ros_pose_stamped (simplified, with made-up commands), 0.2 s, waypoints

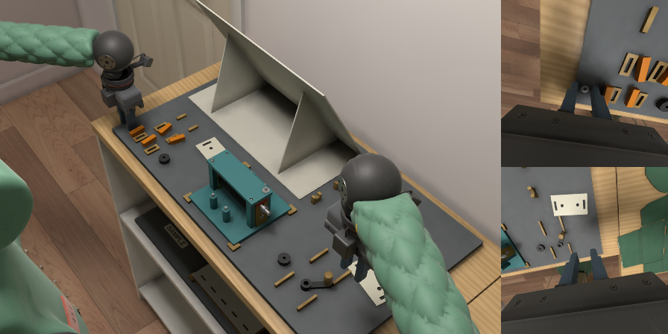R 575 -240 171, 0 0 -100, 5 -100 0, 23. L 489 451 26, 0 0 -100, 4 -100 0, 25. Camera 109 -620 1033, 39 56 -73, 82 -57 -1
right_pose: {position: {x: 0.5747, y: -0.2397, z: 0.1706}, orientation: {x: 1.000, y: 0.026, z: 0.000, w: 0.002}}
right_gripper: {position: 0.0226}
left_pose: {position: {x: 0.4892, y: 0.4512, z: 0.0260}, orientation: {x: 1.000, y: 0.022, z: -0.001, w: 0.001}}
left_gripper: {position: 0.0249}

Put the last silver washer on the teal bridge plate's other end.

right_pose: {position: {x: 0.5749, y: -0.2394, z: 0.1705}, orientation: {x: 1.000, y: 0.026, z: 0.000, w: 0.002}}
left_pose: {position: {x: 0.4895, y: 0.4512, z: 0.0254}, orientation: {x: 1.000, y: 0.023, z: -0.001, w: 0.002}}
left_gripper: {position: 0.0000}
